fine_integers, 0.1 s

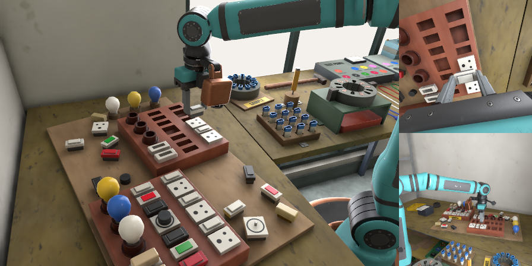R 544 -288 122, 0 1 -100, -96 -29 -1, 47. Base. Camera 747 477 568, -23 -80 -56, -97 26 3
54398,-28808,12193,-25137,18688,51,4669,0,0,0

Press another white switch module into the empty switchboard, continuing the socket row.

55171,-33636,10624,-25403,18534,26,3569,-6,-20,-1
